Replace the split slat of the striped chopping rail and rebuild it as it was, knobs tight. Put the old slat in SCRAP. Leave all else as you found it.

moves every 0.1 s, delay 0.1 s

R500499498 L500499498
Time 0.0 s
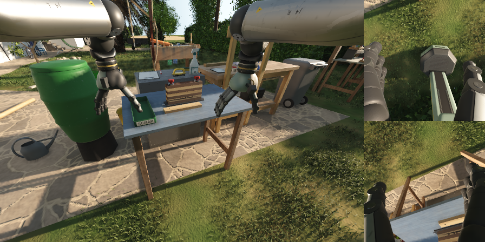C533 R552561368500600499400500502126t500425645i523574647m500574647r477574647e569492293 L438558367500600499600500498126t500576645i523426647m500426647r477426647e422491293 E501533

R500498498 L500498498
R500494499e497496503 L500494499e503496503
R500488499e498490503 L500488499e502490503
R501482498e498485503 L500482498e502484503
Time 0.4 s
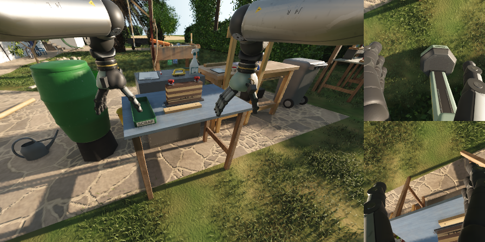C533 R552561368500600499400500502126t500425645i523574647m500574647r477574647e568493293 L437558367500600499600500498126t500576645i523426647m500426647r477426647e422492293 E501533

R501478498e496482502 L500478498e504482503
R500473499e493480502 L501473498e508480502
R500474499e493480502 L501475499e507480502
R500478498e497481502 L500478499e504481503
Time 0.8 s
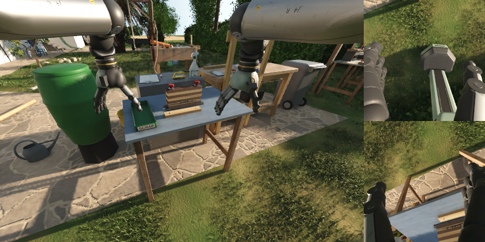C533 R552559368500600500400500502126t500425645i523574647m500574647r477574647e568493293 L438557367500600499600500498126t500576645i523426647m500426647r477426647e423492293 E501533

R500479498e497481503 L500478499e504481503
R500479499e496481503 L500478498e503481503
R500478499e497481503 L500478498e503481503
R500478498e497481503 L500478498e503481503
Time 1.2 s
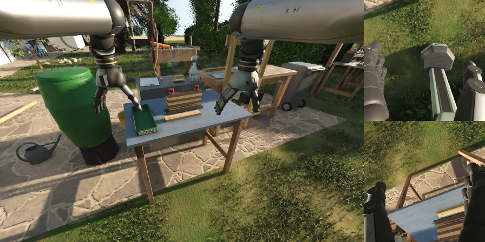C533 R552559368500600499400500502126t500425645i523574647m500574647r477574647e567493293 L437557367500600499600500498126t500576645i523426647m500426647r477426647e424492293 E501533

R500479498e497482503 L500479498e503481503
R500479498e497481502 L501479499e503481503
R500480498e498481503 L500480499e503482503
R501480498e499482503 L500480498e502482503
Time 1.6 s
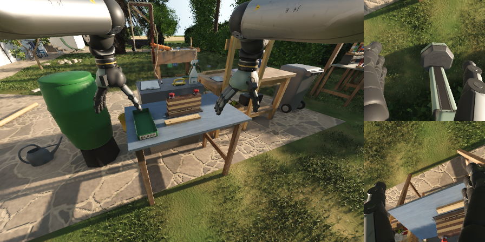C533 R552559368500600499400500502126t500425645i523574647m500574647r477574647e567493293 L438557367500600499600500498126t500576645i523426647m500426647r477426647e424492293 E501533

R501480498e498482503 L500480498e502482503
R500479498e497482503 L501478498e503481503
R500479498e496482503 L500478498e504481503
R500479499e497482503 L500479498e503482503
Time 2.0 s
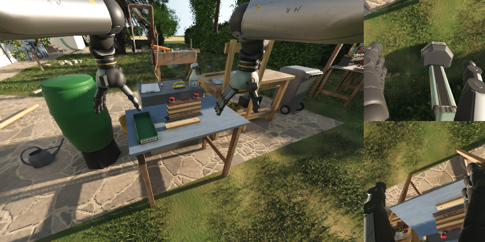C533 R552560368501600499400501502126t500425645i523574647m500574647r477574647e567492293 L438557367500600499600500498126t500576645i523426647m500426647r477426647e423491293 E501533

R500483498e500483503 L500483498e500483503
R500488498e502486503 L500488499e498486504
R500494498e500494503 Le500494504
L501499498
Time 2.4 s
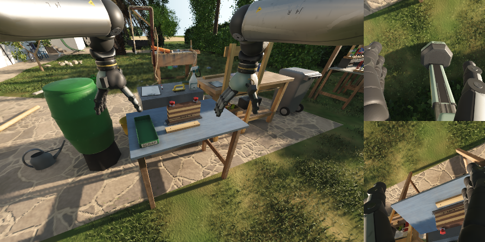C533 R552561368500600499400500502126t500425645i523574647m500574647r477574647e569492293 L437558367500600500600500498126t500576645i523426647m500426647r477426647e422491293 E501533

hold
hold
hold
hold
B501499500
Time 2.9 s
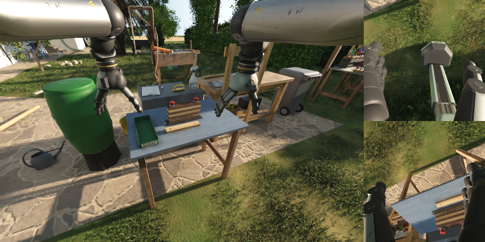C533 R552561368500600499400500502126t500425645i523574647m500574647r477574647e569492293 L438558367500600499600500498126t500576645i523426647m500426647r477426647e422491293 E501533

B504498501
B508496503
B512494504
B516492505
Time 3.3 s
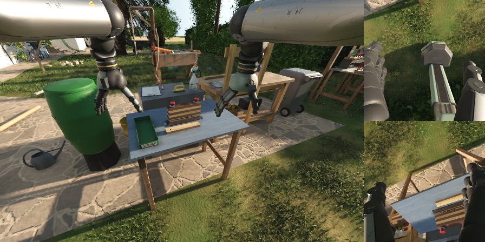C533 R552561368501600500400501502126t500425645i523574647m500574647r477574647e569492293 L438558367500600500600500498126t500576645i523426647m500426647r477426647e422492293 E501533

B520490506
B523489507
B527487509
B530486510
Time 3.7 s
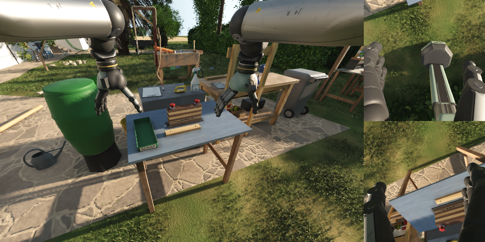C533 R552561368501600499400501502126t500425645i523574647m500574647r477574647e569493293 L438559367500600499600500498126t500576645i523426647m500426647r477426647e423492293 E501533

B534484511
B535483511
B539481512
B542479513
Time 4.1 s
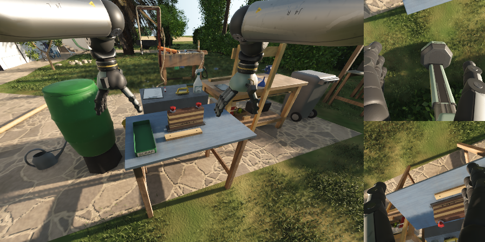C533 R552561368500600499400501502126t500425645i523574647m500574647r477574647e569492293 L438559367500600499600500498126t500576645i523426647m500426647r477426647e423492293 E501533

B545478514
B547478515
B549477515
B549476515
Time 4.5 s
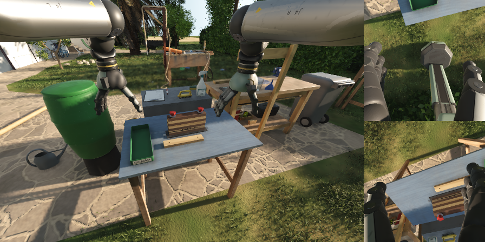C533 R552561368500600499400500502126t500425645i523574647m500574647r477574647e567492290 L438558367500600500600500498126t500576645i523426647m500426647r477426647e421492291 E501533

B551475516
R501499498 B552475517
L500499498 B553475517
B554475517
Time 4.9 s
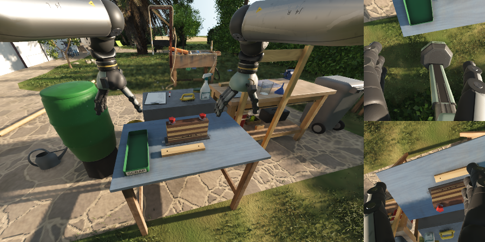C533 R552561368500600499400500502126t500425645i523574647m500574647r477574647e567492290 L438558367500600499600500498126t500576645i523426647m500426647r477426647e421491291 E501533

B554474517
B554474517
B555474517
B554474517
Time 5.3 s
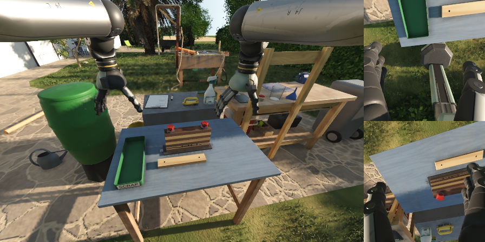C533 R552561368500600499400500502126t500425645i523574647m500574647r477574647e567492289 L438558367500600499600500498126t500576645i523426647m500426647r477426647e421491290 E501533

B553474517
B552475517
B551476516
B550476516
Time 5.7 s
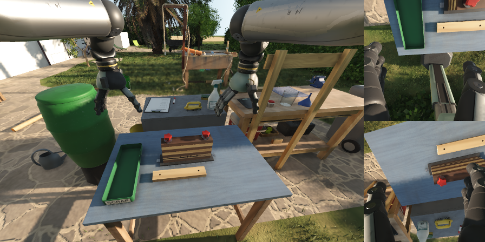C533 R552561368500600499400500502126t500425645i523574647m500574647r477574647e568492293 L437558367500600499600500498126t500576645i523426647m500426647r477426647e422491293 E501533

B548477515
B546478515
B544479514
B542480513
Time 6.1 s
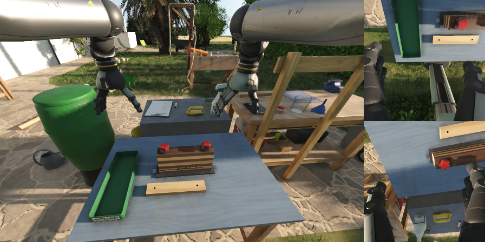C533 R552561368500600499400500502126t500425645i523574647m500574647r477574647e568492290 L437558367500600499600500498126t500576645i523426647m500426647r477426647e421491291 E501533

B539481512
B535483511
B532484510
B529486509
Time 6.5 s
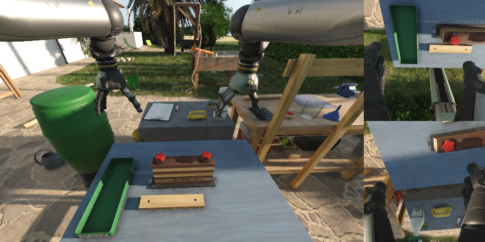C533 R552561367500600499400500502126t500425645i523574647m500574647r477574647e568492290 L437558366500600499600500498126t500576645i523426647m500426647r477426647e421491291 E501533

B526487509
B522489507
B518491506
B515493505
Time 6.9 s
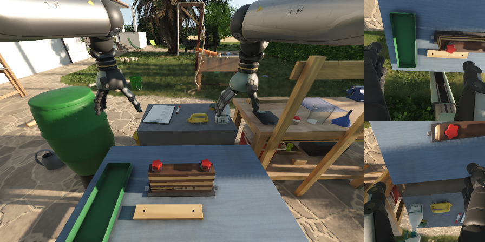C533 R552561367500600499400500502126t500425645i523574647m500574647r477574647e569492292 L437558366500600499600500498126t500576645i523426647m500426647r477426647e422491292 E501533

B512494504
B508496502
hold
hold
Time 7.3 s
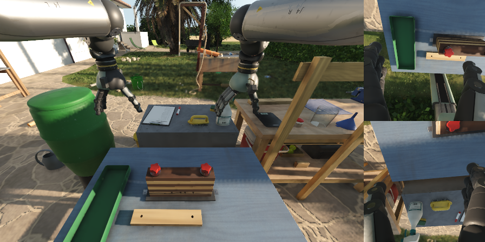C533 R552561367500600499400500502126t500425645i523574647m500574647r477574647e569492292 L437558366500600499600500498126t500576645i523426647m500426647r477426647e422491292 E501533

hold
hold
hold
hold
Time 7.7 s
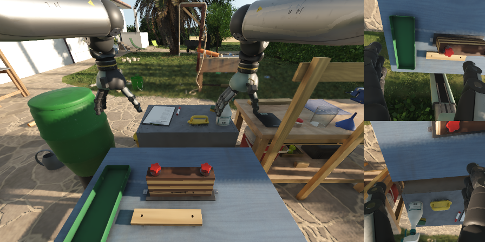C533 R552561368500600500400500502126t500425645i523574647m500574647r477574647e569492293 L438558367500600500600500498126t500576645i523426647m500426647r477426647e422491293 E501533

hold
hold
hold
E500503
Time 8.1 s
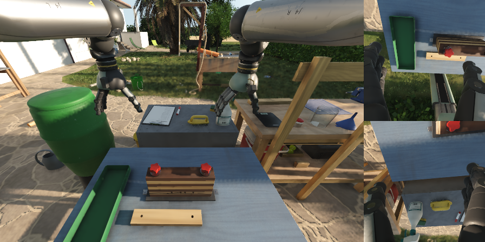C533 R552561368500600499400500502126t500425645i523574647m500574647r477574647e568492293 L438559367500600499600500498126t500576645i523426647m500426647r477426647e422491293 E501533

E499521
E498549
E497575
E496581
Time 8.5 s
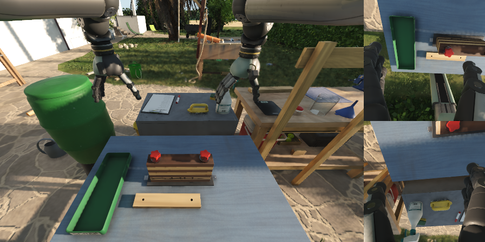C538 R551560369500600499400500502126t500425645i523574647m500574647r477574647e568491294 L437557368500600499600500498126t500576645i523426647m500426647r477426647e422490294 E501538

E497565
hold
hold
hold
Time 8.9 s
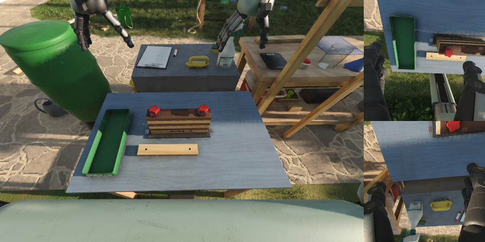C555 R550555374500600499400500500126t500425645i523574647m500574647r477574647e568486299 L435552371500600499600500499126t500576645i523426647m500426647r477426647e421485297 E500555

hold
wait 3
R499501497t500503500i500497500m500497500r500497500 L501501498t500496500i500504500m500504500r500504500
R498503496t500507500i500493500m500493500r500493500 L503503497t500493500i500507500m500507500r500507500
R497506495500501500500t500509500i500491500m500491500r500491500e501500500 L505506495500501500500t500490500i500509500m500509500r500509500
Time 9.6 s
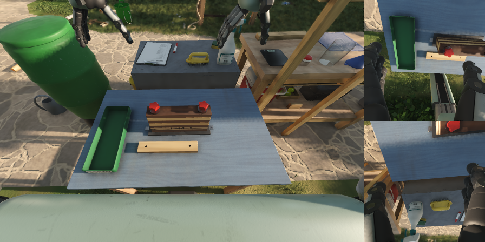C556 R550554374500600499400500500126t500425645i523574647m500574647r477574647e568485300 L435552371500600499600500499126t500576645i523426647m500426647r477426647e421485297 E500556

R495508494t500510500i500490500m500490500r500490500e502499499 L506509494t500490500i500510500m500510500r500510500
R493510492500501500500t500509500i500490500m500490500r500490500 L507512493500501500500t500491500i500510500m500510500r500510500
R491513491t500508499i500489499m500489499r500489499 L510514492t500492500i500511500m500511500r500511500
R490516490500502500500t500506499i500489499m500489499r500489499 L512517490500502500500t500494500i500511500m500511500r500511500e491504500
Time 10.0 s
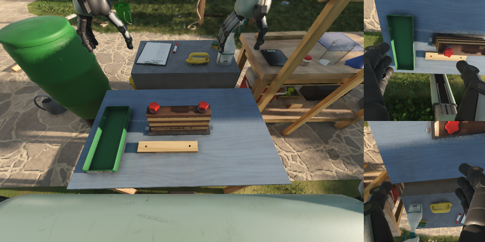C556 R548558373501600499400501501109t500435646i523562647m500562647r477562647e570485299 L437555370500600499600500498109t500564645i523438647m500438647r477438647e418485297 E500556

R489518489t500506500i500489500m500489500r500489500 L514520489t500494500i500511500m500511500r500511500
R487521487500502501500t500507500i500490500m500490500r500490500 L516522488500502500500t500494500i500511500m500511500r500511500
R485525485500503501500t500508499i500489500m500489500r500489500 L517525487500502500500t500492499i500511500m500511500r500511500
R483528484500503500500t500509499i500490500m500490500r500490500 L519528486501503499500t500491499i500510500m500510500r500510500
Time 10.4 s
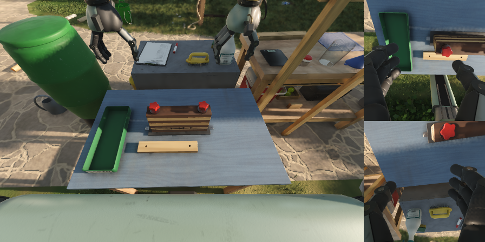C556 R542567368501600499400501504086t500443645i523547647m500547647r477547647e576488300 L444565366500600499600500495086t500556646i523453647m500453647r477453647e413488297 E500556

R482528483500503500500t500510500i500495500m500495500r500495500 L521531484501503499500t500490500i500505500m500505500r500505500
R481527484501503501500t500510500i500496500m500496500r500496500e505511507 L520531484500503500500t500490500i500504500m500504500r500504500
R482529483501503501500t500510500 L521531484500503500500t500490500
R483527484500503500500t500501500i500497500m500497500r500497500 L520528486500503499500t500499500i500503500m500503500r500503500
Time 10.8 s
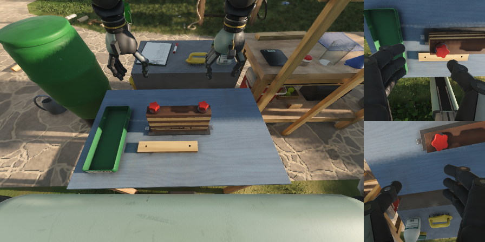C556 R534579361500600500400500509067t500454645i523539646m500539646r477539646e581492302 L453578360500600500600500491068t500546645i523461647m500461647r477461647e408492300 E500556

R484526485t500512499i500491499m500491499r500491499 L518526487t500488499i500508499m500508499r500508499
R485523487500502500500t500502500i500499500m500499500r500499500 L516524488500502500500t500498500i500500499m500500499r500500499
R488520488500502501500t500506500i500499500m500499500r500499500 L514521488500502500500t500497500i500500499m500500499r500500499
R490516490500502501500t500499501i500504501m500504501r500504501 L513517490500502500500i500496500m500496500r500496500
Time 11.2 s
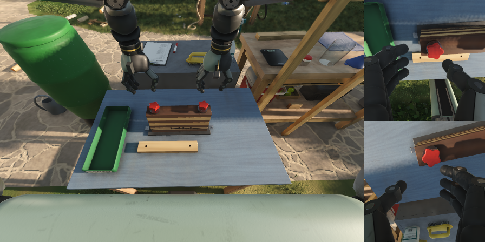C556 R527591355501600500401501513053t500462645i523533646m500533646r477533646e581498307 L460590354500600500599500487054t500538645i523467646m500467646r477467646e408497304 E500556

R492513491t500499500 L511515491500502500500
R493511492500501500500t500499500 L509512493
R494508493i500501500m500501500r500501500 L506509494
R496506495 L504506495e504501503
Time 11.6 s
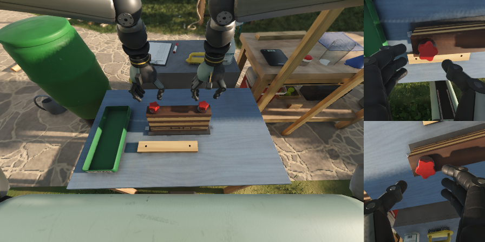C556 R523597352500600500401500515057t500462645i523536647m500536647r477536647e580501309 L465597351500600500599500485058t500539645i523463646m500463646r477463646e410501307 E500556

R497504497 L503504497
L502501498501501500500
hold
R500499498501501500500 L500499499
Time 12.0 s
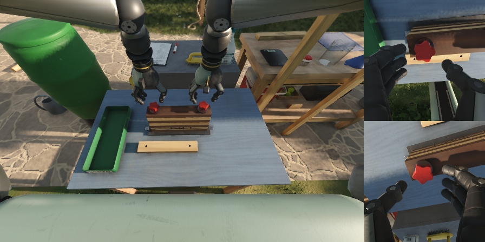C556 R521600351500600500401500515057t500462645i523537647m500537647r477537647e580502310 L467600350500600500599500484058t500539645i523463646m500463646r477463646e411501308 E500556

hold
R500499499500500500500
hold
hold
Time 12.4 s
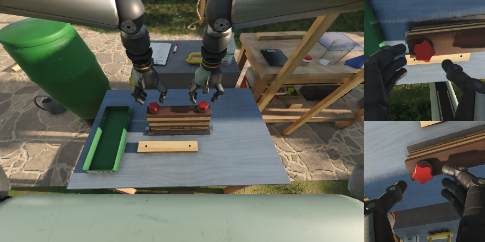C556 R521600350500600500401500516058t500462645i523537647m500537647r477537647e580502310 L467600350500600500599500484058t500539645i523463646m500463646r477463646e410501308 E500556

hold
hold
R501499498 L500498498
R501499497 L500498497
hold
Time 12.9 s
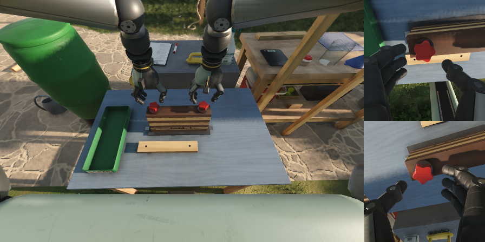C556 R522600350500600500401500516058t500462645i523537647m500537647r477537647e580502310 L467600350500600500599500484058t500539645i523463646m500463646r477463646e410501308 E500556

hold
hold
R500501499500503500500 L500501499500503500500t500497499i500503500m500503500r500503500
R500503500500507500500t500507499i500496499m500496499r500496499 L500503499500506500500t500493499
R500506500500512500500t500501500i500498500m500498500r500498500 L500506500500512500500t500499500i500501500m500501500r500501500
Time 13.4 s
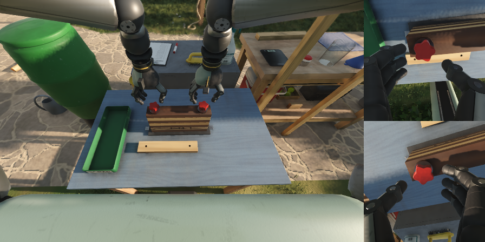C556 R522600350500600500402500518058t500462645i523537647m500537647r477537647e580502310 L467600350500600500598500482057t500538645i523463646m500463646r477463646e410501308 E500556

R501510500500517500500t500504500i500497500m500497500r500497500 L499509500500518500500t500497500i500502500m500502500r500502500
R501512500500521500500t500500501i500499500m500499500r500499500 L499511500500521500500t500501500i500501500m500501500r500501500
R501512501501521501500 L499512499500522500500
R501512500501517501500t500499500 L499512499500517500500
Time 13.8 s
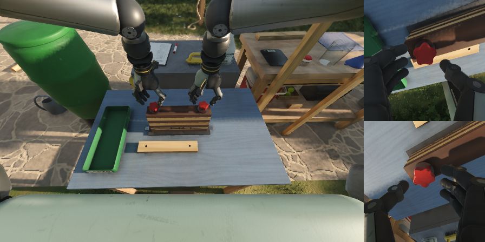C556 R522603351500600500407500537052t500465645i523534647m500534647r477534647e581506312 L466603350500600500593500462052t500535645i523465646m500465646r477465646e411502308 E500556

R501513499500511500500 L500511499500510500500
R500512499500505500500 L500511499500505500500
R500510499t500502500i500498500m500498500r500498500 L500510499t500499500i500501500m500501500r500501500
R500505499t500506500i500495500m500495500r500495500 Lt500495500i500505500m500505500r500505500
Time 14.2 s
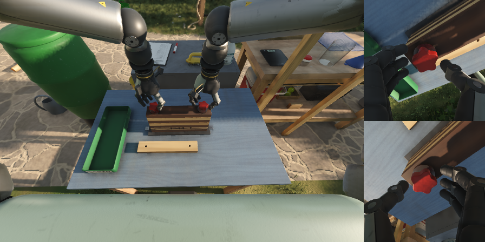C556 R522609351500600500418500557052t500464645i523534646m500534646r477534646e582511314 L466608350500600500582500443052t500536645i523466646m500466646r477466646e412504310 E500556

R501501498t500509500i500492500m500492500r500492500 L501501498t500492500i500508500m500508500r500508500
Rt500511500i500490500m500490500r500490500 Lt500489500i500511500m500511500r500511500
R502499497t500504499i500498500m500498500r500498500 L502499497t500498500i500500501m500500501r500500501
R503499497t500512496i500496499m500493498r500496499 L503499497t500492498i500502499m500504499r500502499
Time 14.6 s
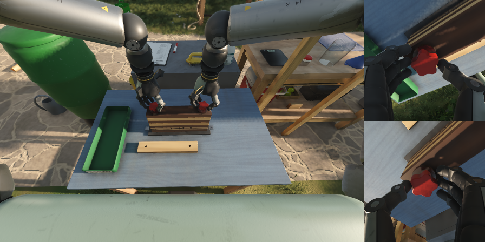C556 R522611351499600500418499557040t500471645i523527647m500529647r477527647e582512314 L466611350500600500582500442041t500530645i523473646m500471647r477473646e412505310 E500556

R503500497t500523491i500491497m500486496r500491497 L503499497t500481493i500507497m500512496r500507497
R502499498500496500500t500528488i500487496m500480494r500487496 L502499498500496500500t500471487i500515495m500518494r500515495
R501499499500490500500t500525489m500478494 L501499498500490500500t500474489m500520495
R500499499500479499500t500527488i500489497m500471492r500488497 L500498500501479500500t500473488i500512497m500527493r500511497
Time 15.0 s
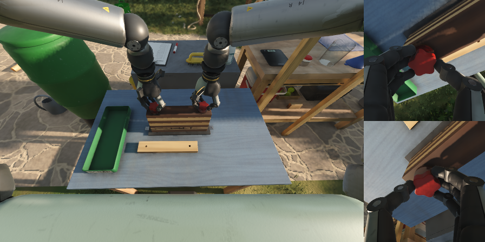C556 R523612350499600500416499555038t500477644i523519645m500532647r477520645e583512314 L467611349500600500583500444038t500523643i523480644m500468647r477480644e412505311 E500556

R500498500500468499500e492491499 L500498500500468500500r500510498e499505503
R500498500500456499500t500527488 L500498500500456499500
R500499500500453499500 L500498500500453499500
R500499500500468499500 L500499500500468500500
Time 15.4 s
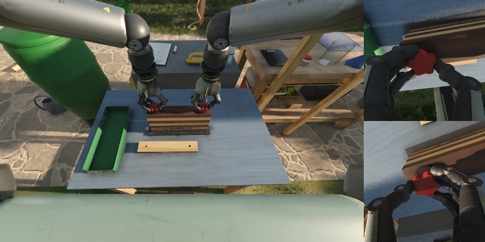C556 R523612351499600500402499522037t500477644i523518645m500531647r477518645e581509313 L467611349499600500597501477037t500523643i523481644m500469647r477482644e411507312 E500556

R500498499 L500499499500488500500
hold
hold
hold
